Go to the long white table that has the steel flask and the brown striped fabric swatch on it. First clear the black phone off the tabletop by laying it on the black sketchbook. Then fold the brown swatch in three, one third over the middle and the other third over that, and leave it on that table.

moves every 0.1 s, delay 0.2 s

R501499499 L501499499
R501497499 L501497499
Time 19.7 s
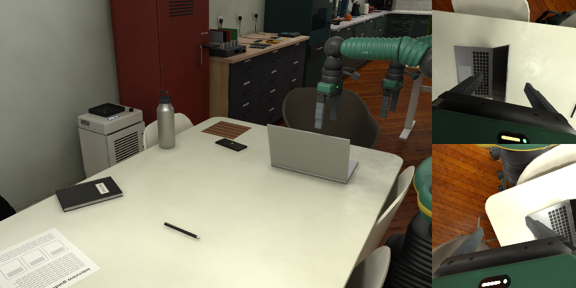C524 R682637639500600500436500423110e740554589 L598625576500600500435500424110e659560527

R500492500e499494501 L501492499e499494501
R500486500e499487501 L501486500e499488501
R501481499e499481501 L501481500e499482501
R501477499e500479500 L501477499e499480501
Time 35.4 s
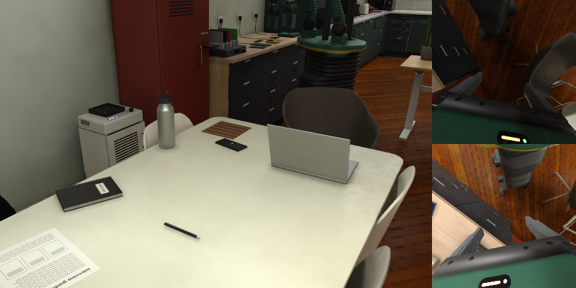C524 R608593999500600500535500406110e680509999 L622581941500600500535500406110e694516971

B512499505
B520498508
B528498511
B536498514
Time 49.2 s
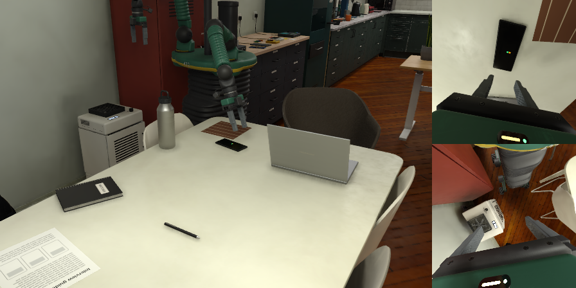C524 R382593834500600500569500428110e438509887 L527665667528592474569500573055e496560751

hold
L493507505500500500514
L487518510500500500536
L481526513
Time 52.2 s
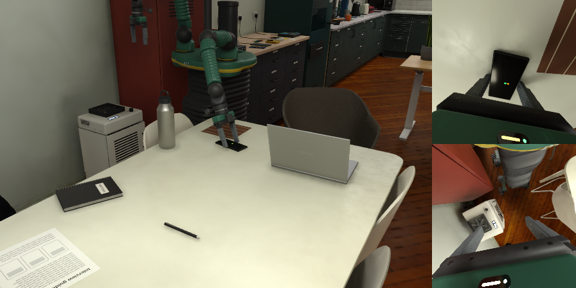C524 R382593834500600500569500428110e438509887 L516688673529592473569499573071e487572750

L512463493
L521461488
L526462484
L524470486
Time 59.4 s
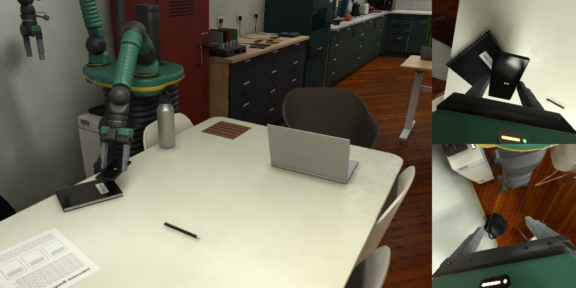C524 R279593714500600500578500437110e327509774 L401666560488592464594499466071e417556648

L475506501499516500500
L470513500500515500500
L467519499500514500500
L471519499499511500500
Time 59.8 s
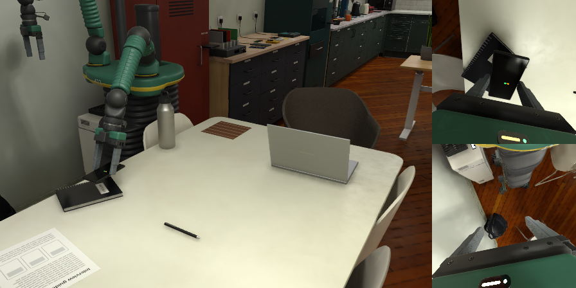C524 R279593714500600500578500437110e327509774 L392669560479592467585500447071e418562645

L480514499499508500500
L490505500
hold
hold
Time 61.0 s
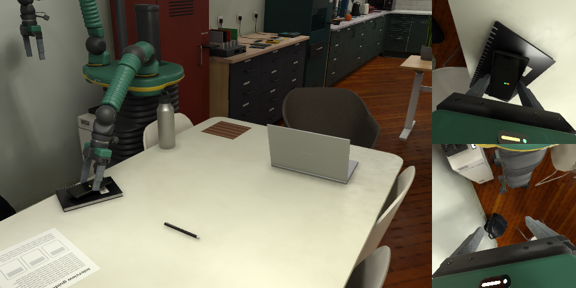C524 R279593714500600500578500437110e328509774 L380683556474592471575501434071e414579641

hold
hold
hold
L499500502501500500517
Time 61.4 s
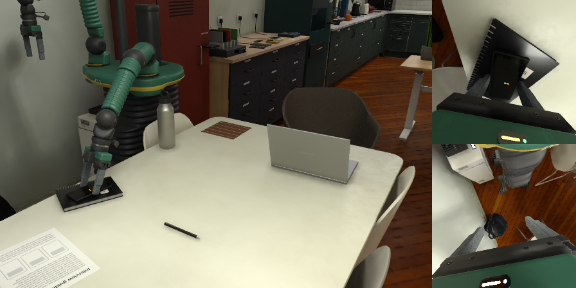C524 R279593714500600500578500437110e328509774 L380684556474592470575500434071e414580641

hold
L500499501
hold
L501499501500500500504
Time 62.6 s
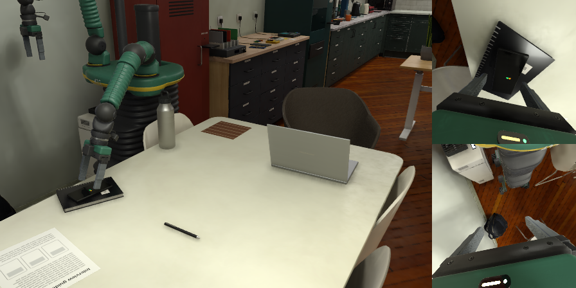C524 R279593714500600500578500437110e327509774 L382675557475593472576500435081e416569643

L543492530508494495500
L544493530508495494491
L544492530509495494500
L544492531509494495491
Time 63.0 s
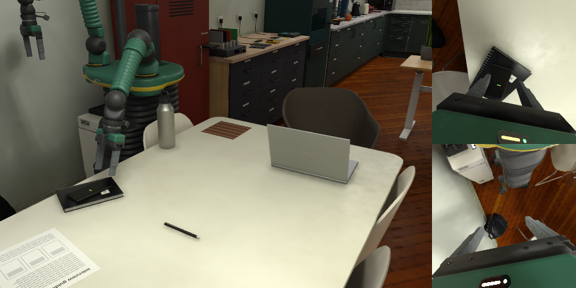C524 R279593714500600500578500437110e327509774 L399670568483596479580501441063e421558647

L544492531508494495500
L544493531508495494491
L542493530508495494500
L540493528508495495497
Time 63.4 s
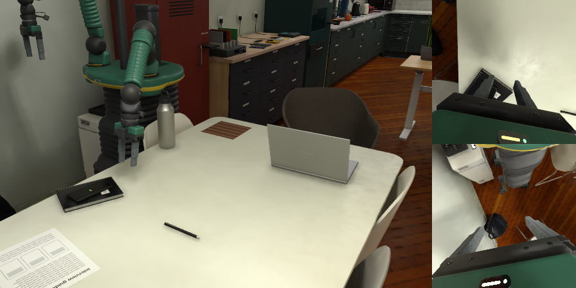C524 R279593714500600500578500437110e327509774 L417667581492599489585502448045e426551651

L531494522506496496500
L520495516504497497500
L510496508
hold
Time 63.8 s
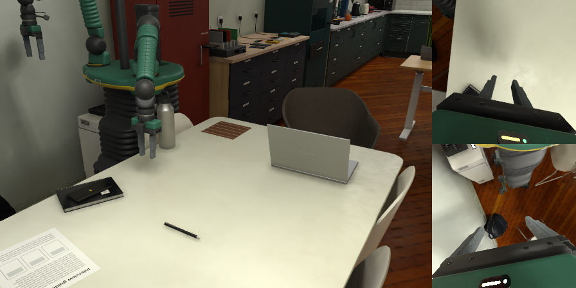C524 R279593714500600500578500437110e327509774 L432665591498600499588501453040e429548654

hold
hold
hold
hold
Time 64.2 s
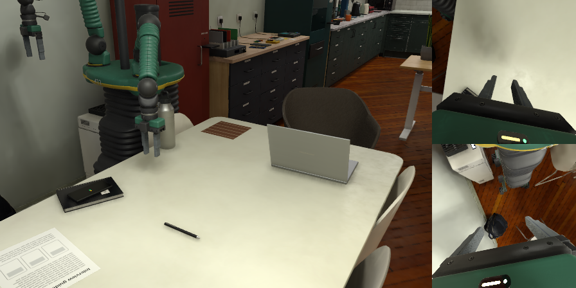C524 R279593714500600500578500437110e327509774 L434665592499600500589500454040e429548654

B496500500
B489500499
L501498503500500500500 B481500499
B473500498
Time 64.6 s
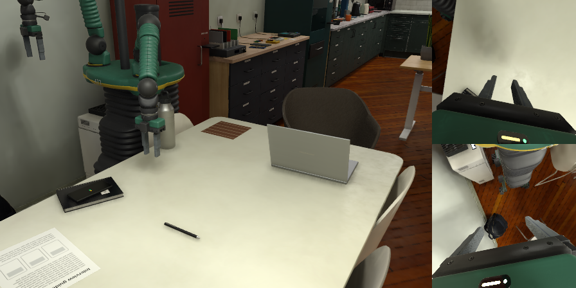C524 R279593715500600501578500437110e329509775 L434665594500600500589500454040e430548656

B466500498
L500497502 B460501497
B454501497
B448500497
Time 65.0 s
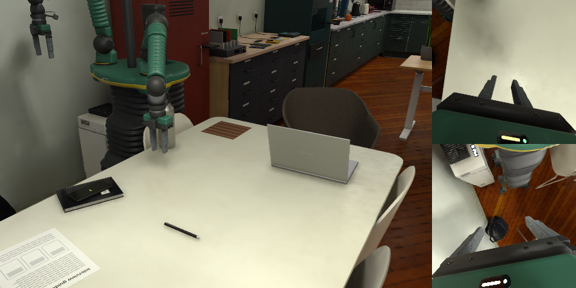C524 R289593728500600500577500437110e338509787 L443665605500600500589500453040e439548667

B443500497
B439501496
B435501496
B433501496
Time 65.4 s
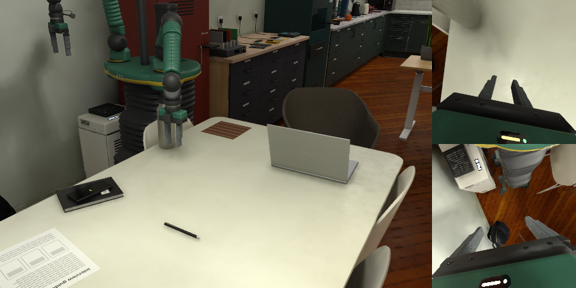C524 R304593748500600500577500436110e354509807 L457665624500600500588500453040e453548685

B432501495
B431501495
B431500496
B433500496
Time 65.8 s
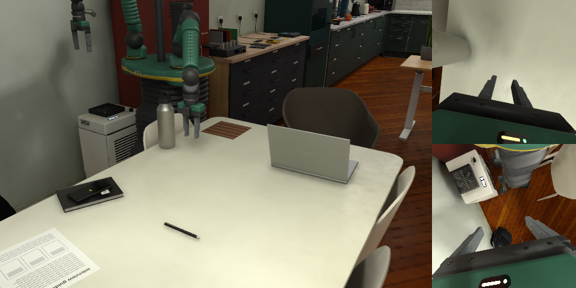C524 R324593773500600500576500435110e375509831 L475665646500600500587501451040e472548708

B435501496
B437501496
B441501496
B445500497
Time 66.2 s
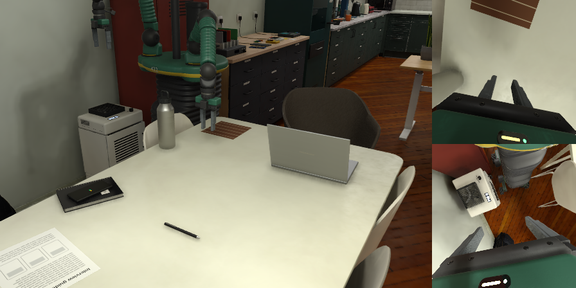C524 R345593799500600500575500434110e394509854 L494665671499600500587500450040e490548730

B451500497
B457500497
B463501498
B469500498
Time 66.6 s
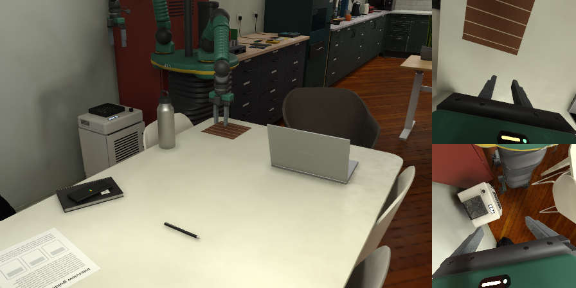C524 R358593815500600500574500433110e409509871 L506665685499600500586501449040e504548746

B477500498
B485500499
B493500500
B494503499
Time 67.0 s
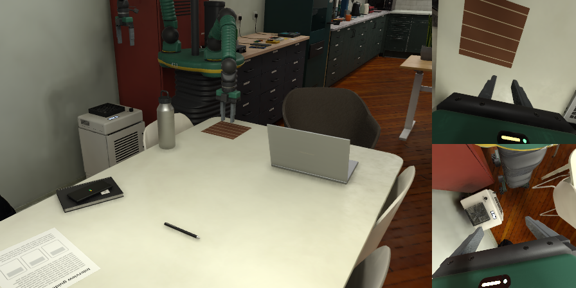C524 R365593823500600500574500433110e417509879 L512665693499600500586501449040e510548754

B487509497
B474517495
B463523493
B457528492
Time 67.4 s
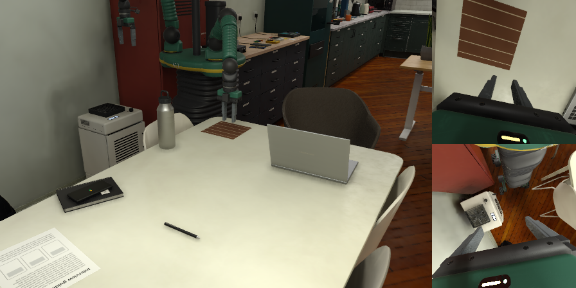C524 R369594826501600501573500432110e424509882 L516665694501600500585500448040e517548756

B455529491
B457528492
L498500499 B464523493
B474516495
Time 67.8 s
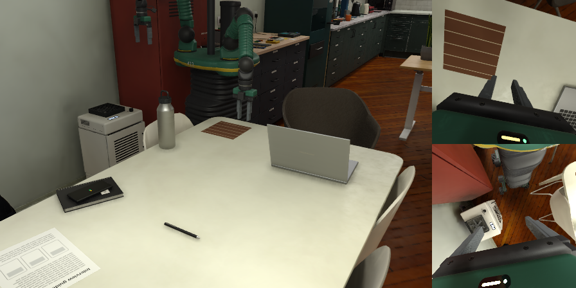C524 R396593835500600500572501430110e447509889 L538665699499600500584501446040e537548760

B486507497
hold
hold
hold
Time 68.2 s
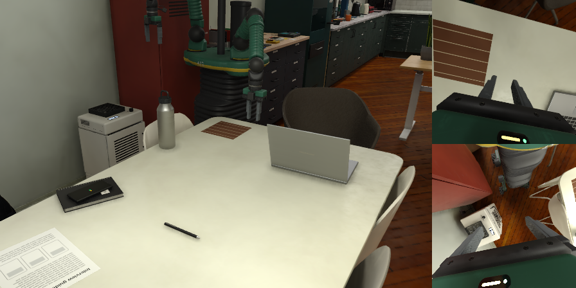C524 R401593838500600500571500429110e455509892 L542665701499600500584501445040e543547763

hold
hold
hold
hold
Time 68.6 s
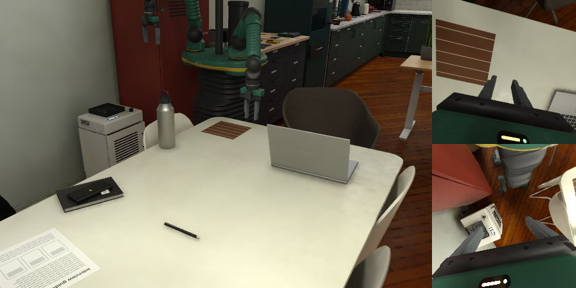C524 R400593838500600500571500430110e455509892 L542665701500600500584500445040e543548762

hold
hold
hold
L495506508500500500497
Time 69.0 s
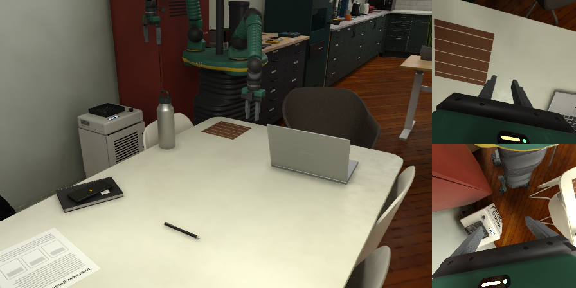C524 R401593838500600500571500430110e455509892 L542665701500600500584501445040e543548762

L490515514500500500495
R500499501 L486522519
L484525521
L483526522
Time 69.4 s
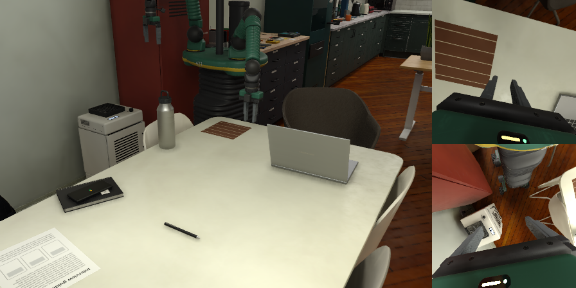C524 R401593838500600500571500430110e455509892 L537673707499600500584501445035e542548762

L484525522499500500497
L486519518
L491513512
L496505506
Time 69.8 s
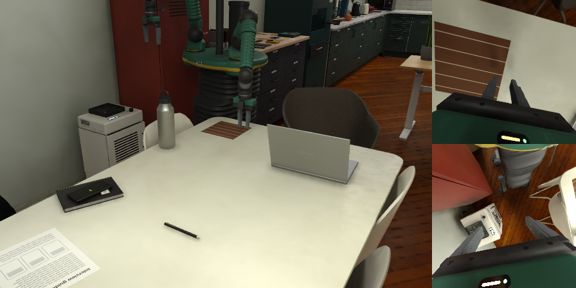C524 R401593838500600500571500430110e455509892 L531682714500600500584500445032e537550760

L499500503
hold
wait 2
L500504501
L501510501
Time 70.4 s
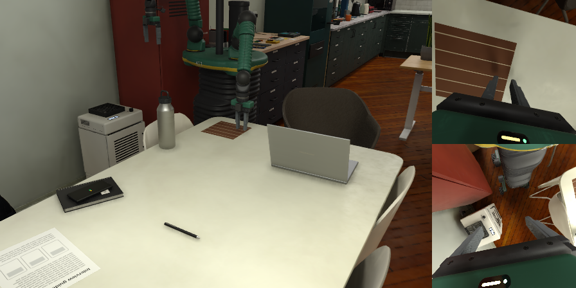C524 R401593838500600500571500430110e455509892 L530684715499600500584500445032e536551760

L501510501
L501507501
L500505501
L500503501500500499495
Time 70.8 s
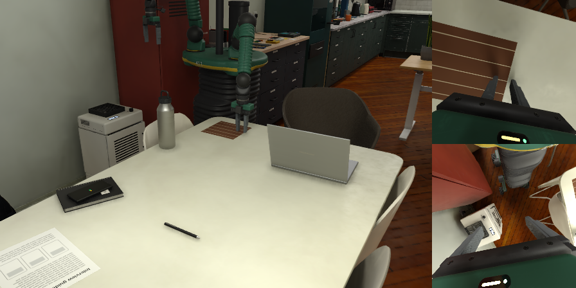C524 R401593838500600500571500430110e455509892 L530688715499600500584500445032e536554758

L499501501
L498501502500500500492
L497501503
L497501503500500500493
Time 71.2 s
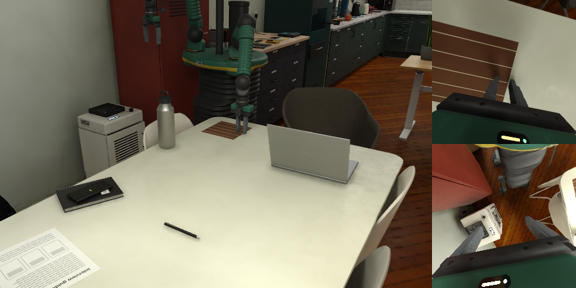C524 R401593838500600500571500430110e455509892 L530689715500600500584500445020e536555757

L496501504
L497501503500500500495
L496501504
L496501504499500500495
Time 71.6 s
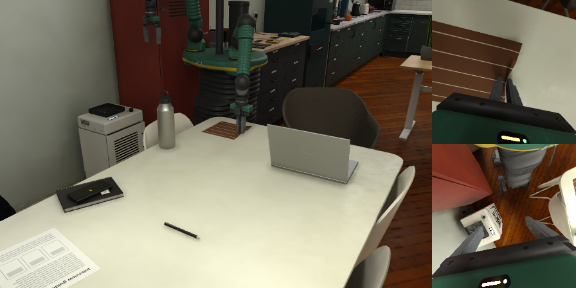C524 R401593838500600500571500430110e455509892 L529689716500600500584500445007e535555758

L496501504
L497501504
L497501503
hold
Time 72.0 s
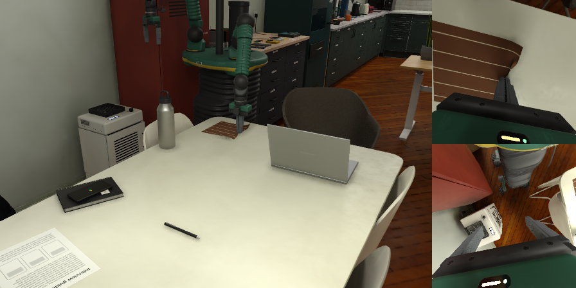C524 R401593838500600500571500430110e455509892 L528689717500600499584500445002e534554758

hold
hold
hold
Le509503499
Le515504499
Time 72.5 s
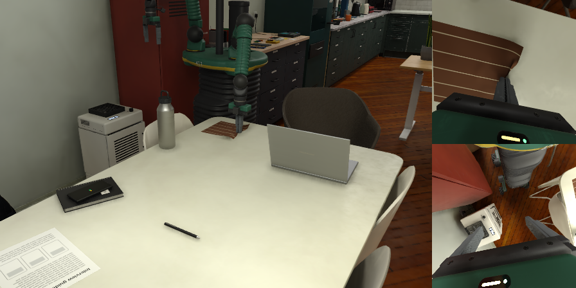C524 R401593838500600500571500430110e455509892 L527689717500600499584500445002e534554758

L500501502e515505499
L499497502498500496500e498497501
L498490503495500491500
L496486504492500487500
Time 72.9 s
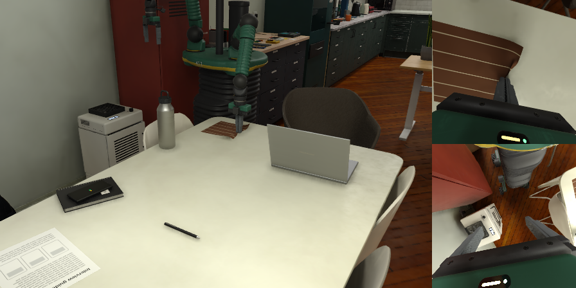C524 R401593838500600500571500429110e455509892 L527689717504600497584496445002e538554758

L495485505490500485500
L494487506489500484500
L493489505489500483500
L491491505489500483500
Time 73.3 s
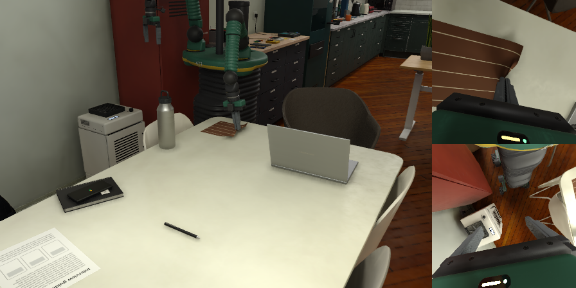C524 R401593838500600500571500430110e455509892 L525685719521597486581474447002e513548764

L490492506489500484500
L490493507489500484500
L489494508489500483500
L488495509489500483500
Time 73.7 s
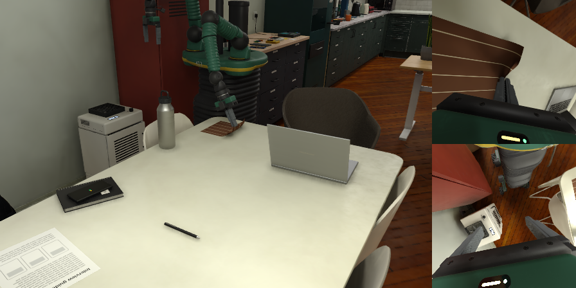C524 R401593838500600500571500430110e455509892 L521682721542586472572449453002e482555778

L486497510489500484500
L485500511490500486500
L484503513492500488500e478531529
L484507512495500492500e490520513
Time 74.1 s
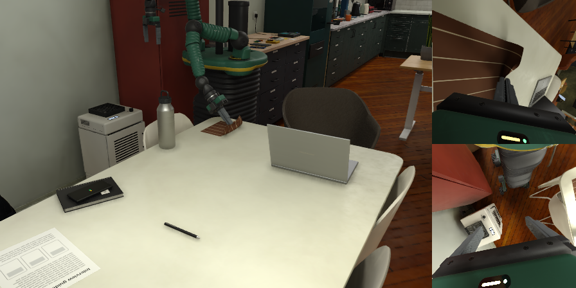C524 R400593838500600500571500430110e455509892 L515681725561569460558427462002e463570795

L487510510e496511505
L492508506e499506500
L497503503500500500500e500503499
hold
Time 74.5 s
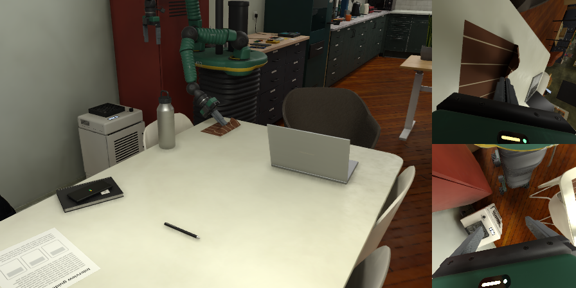C524 R400593838500600500571500430110e455509892 L509685729565562457552422466002e460576799

hold
L501499500
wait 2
L502500499
hold
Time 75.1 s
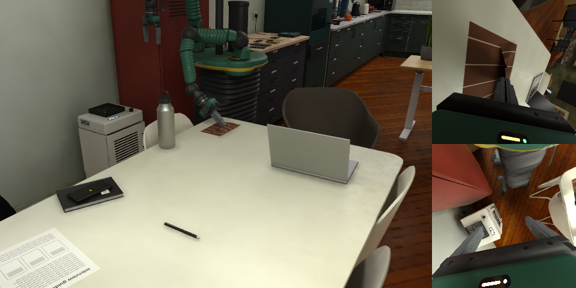C524 R400593838500600500571500430110e455510892 L509685729565562457552422466002e460576799

hold
hold
L501498500500500500514
L502497500
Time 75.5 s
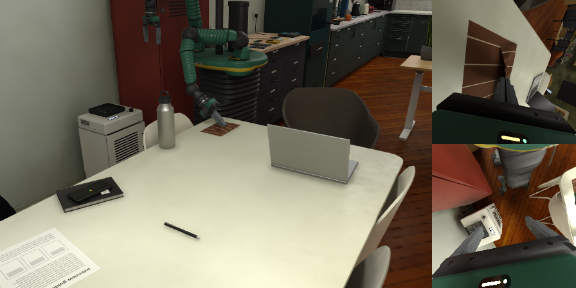C524 R400593838500600500571500430110e455510892 L510686729565562457552422466004e460576799

L502496499
L502496499
L501496500
L499496502
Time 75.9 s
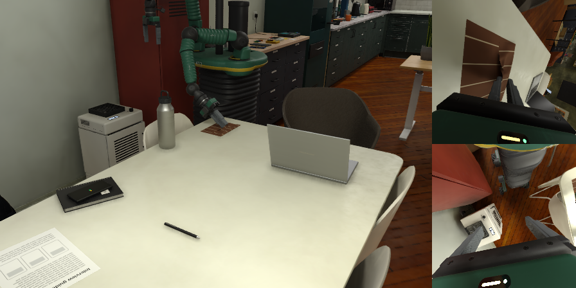C524 R400593838500600500571500430110e455510892 L510685728565562457552422466016e460575799

L492493507e500492503
L486489511e502485502
L485488511501500503500e505479500
L487490510504500506504
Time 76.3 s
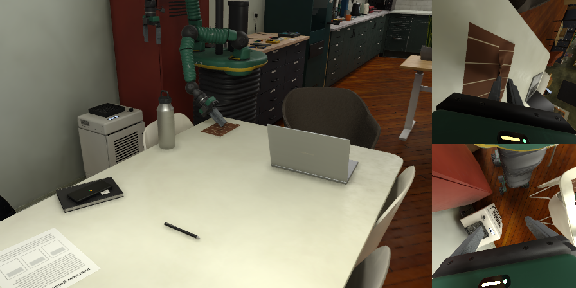C524 R400593838500600500571500430110e455509892 L507682731565562457552422466016e461572800

L491494507507500510500
L494498505509500514506
L495500505511500516500
L495500505511500516500
